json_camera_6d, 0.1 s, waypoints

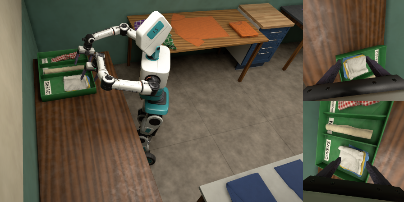R -609 -325 2090, -43 70 57, 81 1 59, 100. L -511 -178 1934, -49 58 65, -82 -6 -57, 99. Base. Camera 1606, 12 -66 -74
{"right": {"position": [-0.609, -0.325, 2.090], "rotation": [-0.411, -0.713, 0.568, 0.807, 0.006, 0.591], "gripper": 0.100}, "left": {"position": [-0.511, -0.178, 1.934], "rotation": [0.296, 0.812, -0.503, -0.818, -0.057, -0.573], "gripper": 0.099}, "base": [0.000, 0.000, 0.000]}

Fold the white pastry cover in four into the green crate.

{"right": {"position": [-0.609, -0.325, 2.090], "rotation": [-0.410, -0.713, 0.568, 0.807, 0.006, 0.591], "gripper": 0.100}, "left": {"position": [-0.488, -0.195, 1.919], "rotation": [0.312, 0.805, -0.504, -0.811, -0.051, -0.583], "gripper": 0.128}, "base": [0.000, 0.000, 0.000]}
